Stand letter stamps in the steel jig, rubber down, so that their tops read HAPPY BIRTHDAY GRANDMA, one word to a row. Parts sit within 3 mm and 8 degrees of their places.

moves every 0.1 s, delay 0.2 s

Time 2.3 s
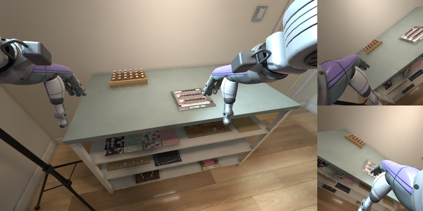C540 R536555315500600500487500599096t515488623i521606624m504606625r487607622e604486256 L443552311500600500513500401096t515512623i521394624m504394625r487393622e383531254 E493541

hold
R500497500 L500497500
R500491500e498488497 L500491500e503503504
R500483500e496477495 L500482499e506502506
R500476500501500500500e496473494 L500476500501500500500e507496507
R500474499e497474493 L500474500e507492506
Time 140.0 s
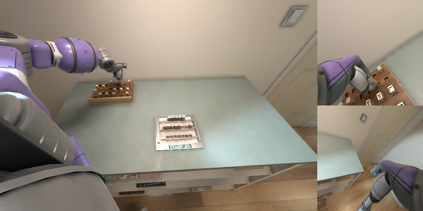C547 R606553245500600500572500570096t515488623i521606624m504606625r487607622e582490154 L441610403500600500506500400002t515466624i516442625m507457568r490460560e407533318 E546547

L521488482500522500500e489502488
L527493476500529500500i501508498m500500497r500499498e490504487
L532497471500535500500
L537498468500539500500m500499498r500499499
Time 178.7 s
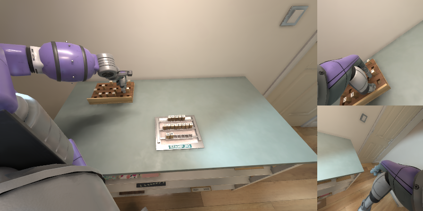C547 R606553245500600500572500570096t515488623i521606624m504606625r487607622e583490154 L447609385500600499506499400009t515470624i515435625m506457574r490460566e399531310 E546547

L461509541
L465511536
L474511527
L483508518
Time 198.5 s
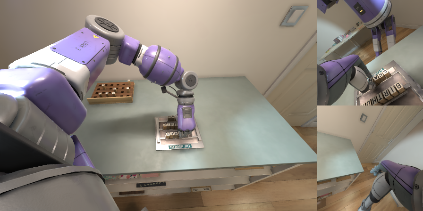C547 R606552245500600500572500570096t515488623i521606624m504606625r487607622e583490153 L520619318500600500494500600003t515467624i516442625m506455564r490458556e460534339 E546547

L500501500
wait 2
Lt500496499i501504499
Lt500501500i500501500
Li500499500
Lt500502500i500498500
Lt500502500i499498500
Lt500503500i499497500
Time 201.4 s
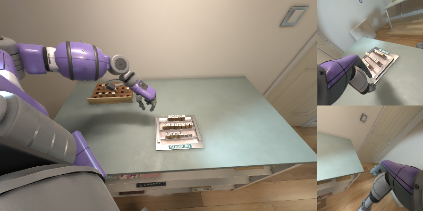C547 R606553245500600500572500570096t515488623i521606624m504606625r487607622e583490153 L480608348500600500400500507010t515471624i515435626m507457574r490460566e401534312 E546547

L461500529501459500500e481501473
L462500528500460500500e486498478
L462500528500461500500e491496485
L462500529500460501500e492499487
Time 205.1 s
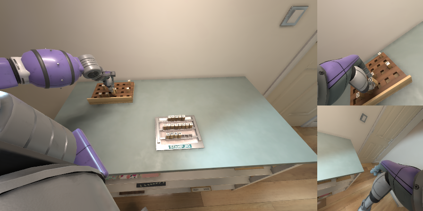C547 R606553245500600500572500570096t515488623i521606624m504606625r487607622e583490153 L434608383500600500505500400002t515466624i516441625m507456568r490460560e392537299 E546547

L529493479500529500500e496497491
L536496474500535500500i501509497m500500497r500499498e498497495
L539498472500539500500e500495499
L540500471499540499500e503495506
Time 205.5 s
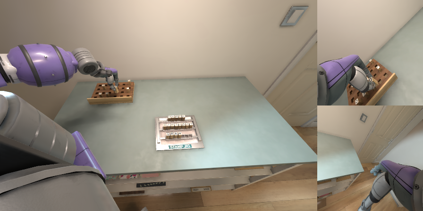C547 R606553245500600500572500570096t515488623i521606624m504606625r487607622e583490153 L442604377500600500475500403002t515466624i516441626m507456565r490459557e391535297 E546547

L541500471499540499500m500499499r499499500e505497509
L541500470500540499500e509499515
L541502469499541500500e511502519
L541500471499540500500e515502524
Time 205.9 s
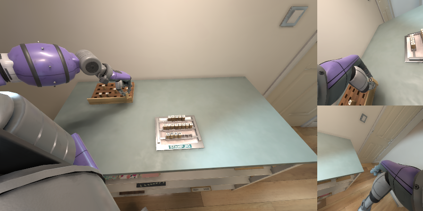C547 R607553245500600500572500570096t515488623i521606624m504606625r487607622e583490154 L462603363500600501421500439002t515466624i516442626m507456563r490458556e392534300 E546547

L542500471499541500500e520502528
L541501470499541500500
L540500471500540500500
L541500470500540500500
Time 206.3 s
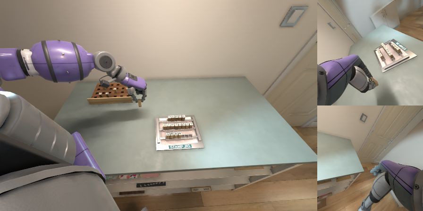C547 R606553245500600500572500570096t515488623i521606624m504606625r487607622e583490153 L479603350500600500400500495002t515466624i516442626m507455563r489457556e400534311 E546547

L541500470499541500500
L541500471499541500500
L541500471499540500500
L540502471500539500500e560494530
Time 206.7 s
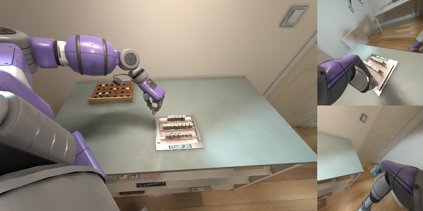C547 R606553245500600500572500570096t515488623i521606624m504606625r487607622e583490154 L497603337499600500415499553002t515466624i516442625m507455563r489457556e418532327 E546547

L540504471500539499500
L538506473500537499500
L533507476500533500500
L524506482500524500500
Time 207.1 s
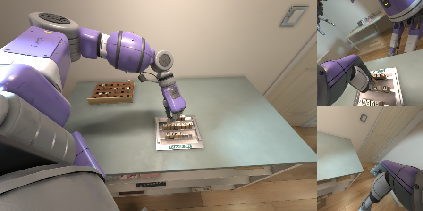C547 R606553245500600500572500570096t515488623i521606624m504606625r487607622e583490153 L515604325500600500460500592002t515466624i516442625m507455563r489457556e444531338 E546547

L517505487500517500500
L509503493500509500500
L503501498500503500500
L501500500500501500500
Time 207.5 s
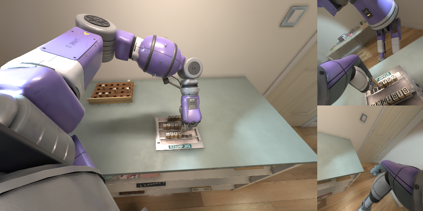C547 R606553245500600500572500570096t515488623i521606624m504606625r487607622e583490153 L524607318500600500492500600002t515466624i516442625m507455563r489457556e459532339 E546547

hold
hold
L500500500
hold
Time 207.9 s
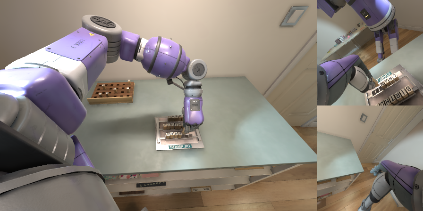C547 R606553245500600500572500570096t515488623i521606624m504606625r487607622e583490153 L525607317500600500494500600002t515466624i516442625m507455563r489457556e460533339 E546547

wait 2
L500502501
L500506502
L500510502e503501500
L500513501
L500515500
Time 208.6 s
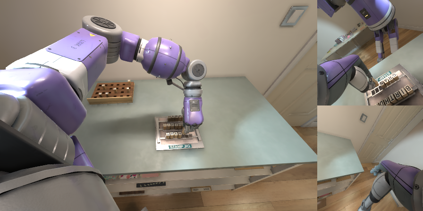C547 R606553245500600500572500570096t515488623i521606624m504606625r487607622e583490153 L525609318500600500494500600002t515466624i516442625m507455563r489457556e460533339 E546547

L500514500
L500512500
L500510500
L500510500
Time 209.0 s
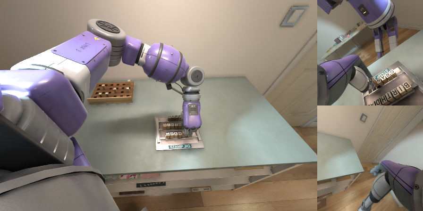C547 R606553245500600500572500570096t515488623i521606624m504606625r487607622e583490153 L525615318500600500494500600002t515466624i516442625m507455563r489457556e462536339 E546547

L500509500
L500506500
L500504500
hold
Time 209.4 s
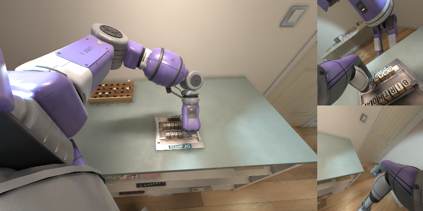C547 R606553245500600500572500570096t515488623i521606624m504606625r487607622e583490153 L525619318500600500494500600002t515466624i516442625m507455563r489457556e462538339 E546547

hold
Lt501493498i501506498
Lt500498499i500502499
Lt500501500i500499500
Lt500501500i500499500
L500501500t500502500i500498500
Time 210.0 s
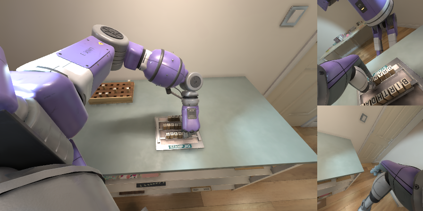C547 R606553245500600500572500570096t515488623i521606624m504606625r487607622e583490153 L525619318500600500494500600004t515467624i516441625m507455563r489457556e462538339 E546547

Lt500502500i500498500
Lt500504500i499496500
Lt500502500i499496500m500500502r500501502
Lm500501505r500501505
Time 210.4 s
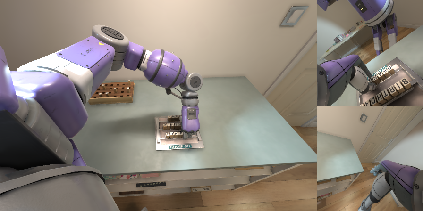C547 R606553245500600500572500570096t515488623i521606624m504606625r487607622e583490153 L525619318500600500494500600008t515470624i516439625m507455563r489457556e463538339 E546547

Lm500501504
L500498500m499501507r501501506
L500488500r501501505
L499478501500499500500m500500505e493487501
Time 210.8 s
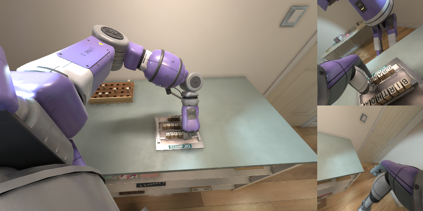C547 R606553245500600500572500570096t515488623i521606624m504606625r487607622e583490153 L525619318500600500494500600010t515471624i515435625m507457568r490459561e462538339 E546547

L495477507500493500500r500501502e485486501
L489482514500486500500m500500502e475490500
L481489524500478500500r500500501e461494497
L475493532500471500500e453496494
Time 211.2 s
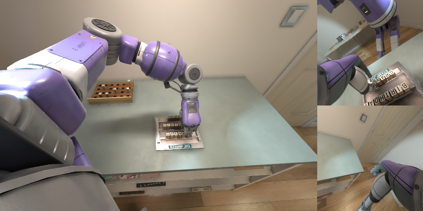C547 R606553245500600500572500570096t515488623i521606624m504606625r487607622e583490153 L522610321500600500483500599010t515471624i515435625m507457573r490460565e456533339 E546547

L470496537500465500500m500499501e448498490
L467498540500461500500e448499486
L467499542500460500500e452500483
L467500542500460500500e456501481
